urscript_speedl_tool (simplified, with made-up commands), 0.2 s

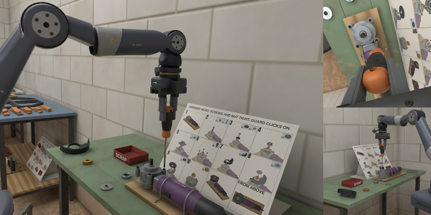R 28 158 747, 1 100 0, 74 -1 67, 31. Camera 411, 1 17 98, 100 -6 0

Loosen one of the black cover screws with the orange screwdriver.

speedl(in_tool([0.001, -0.005, 0.001, 0.02, -0.03, 2.20]), a=5)
rq_move(254)
